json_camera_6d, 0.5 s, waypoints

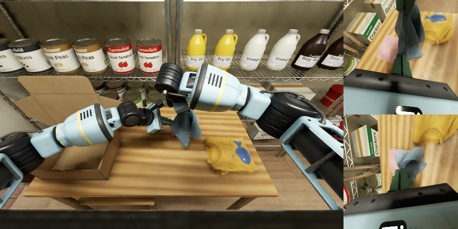R 56 -26 560, 31 35 89, 22 88 -42, 2. L -11 36 615, 66 18 73, 21 88 -42, 2. Base. Head 0 44. Camera 1438, 0 -72 -69
{"right": {"position": [0.056, -0.026, 0.560], "rotation": [0.926, -0.322, -0.197, 0.217, 0.881, -0.421], "gripper": 0.002}, "left": {"position": [-0.011, 0.036, 0.615], "rotation": [0.719, -0.429, -0.547, 0.211, 0.884, -0.416], "gripper": 0.002}, "base": [0.000, 0.000, 0.000], "head": [0.001, 0.768]}

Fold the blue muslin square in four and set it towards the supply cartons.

{"right": {"position": [0.056, -0.024, 0.561], "rotation": [0.931, -0.323, -0.171, 0.227, 0.877, -0.423], "gripper": 0.004}, "left": {"position": [-0.011, 0.037, 0.614], "rotation": [0.732, -0.434, -0.525, 0.221, 0.881, -0.419], "gripper": 0.003}, "base": [0.000, 0.000, 0.000], "head": [0.001, 0.767]}
